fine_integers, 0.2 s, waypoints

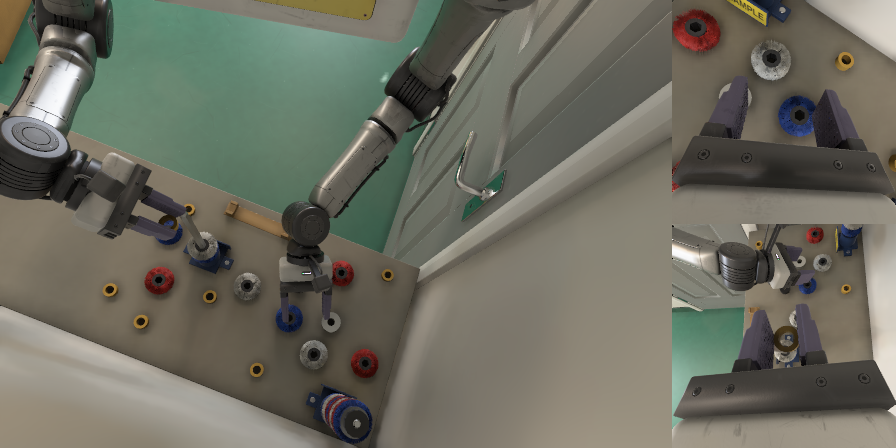R 276 -125 295, 13 83 -55, 99 -15 0, 25. L 346 91 69, 82 14 -55, 16 -99 0, 66. Base. Camera 459 55 841, -36 9 -93, -9 99 13
27635,-12511,29469,-17637,-15112,-9539,2527,34613,9102,6876,-26915,-2253,-14519,6608,0,0,0

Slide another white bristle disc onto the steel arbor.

25276,-12183,29566,-17653,-15065,-9598,2279,38953,10898,6078,-26945,-2188,-14618,6608,46,-18,2
